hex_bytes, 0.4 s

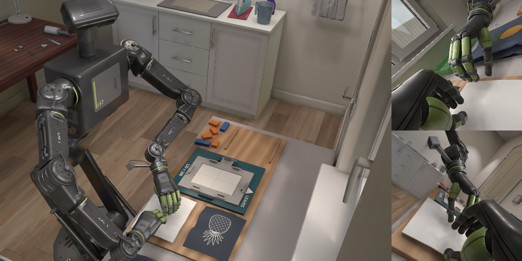R -100 1125 994, 24 82 52, 32 -58 75, 34, tips 15 22 124, 21 71 125, 4 71 125, -12 72 122, -27 74 109. L -57 1126 1069, 16 91 -39, -32 42 85, 12, tips 16 -34 124, 21 -60 125, 4 -60 125, -12 -61 122, -27 -63 109. Base. Camera 1181, 3 58 81, 100 -5 0

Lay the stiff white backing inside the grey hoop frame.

7F37D08527FC8297FBA5780080080080080080080080080080080080080080080080A8658EC800800800E11800800800800800800800800800800800800800800800800800800
